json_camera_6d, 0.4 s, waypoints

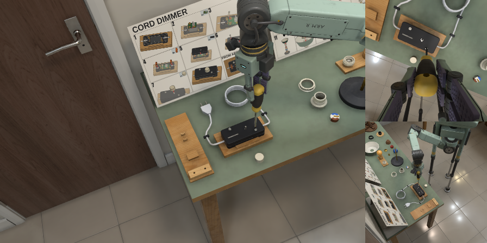R 197 -85 929, 19 61 77, 71 -63 33, 31. Base. Camera 966, -15 -58 -80
{"arm": {"position": [0.197, -0.085, 0.929], "rotation": [-0.680, -0.484, 0.551, 0.709, -0.625, 0.326], "gripper": 0.031}, "base": [0.000, 0.000, 0.000]}

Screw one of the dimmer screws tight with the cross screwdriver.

{"arm": {"position": [0.199, -0.083, 0.935], "rotation": [-0.416, -0.652, 0.634, 0.892, -0.427, 0.146], "gripper": 0.000}, "base": [0.000, 0.000, 0.000]}
